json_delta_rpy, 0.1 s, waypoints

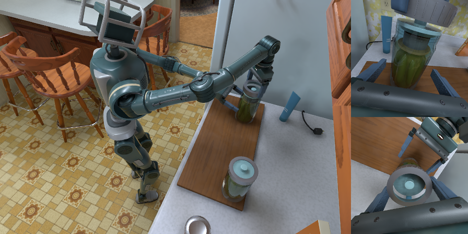R 599 -280 222, 0 0 -100, 3 100 0, 95. L 573 -252 111, 61 -75 -27, -78 -63 1, 110. Base. Camera 53 -895 862, 18 64 -75, 96 -28 -1

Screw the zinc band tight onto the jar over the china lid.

{"right": {"position": {"x": -0.1, "y": -0.3, "z": -15.0}, "rotation": {"roll": -0.6, "pitch": -0.4, "yaw": -0.9}, "grip": 0.83}, "left": {"position": {"x": 25.9, "y": -28.1, "z": -13.4}, "rotation": {"roll": 0.0, "pitch": -0.1, "yaw": 0.1}}, "base": {"forward": 0.3, "left": 0.2, "turn_left": 0.0}}
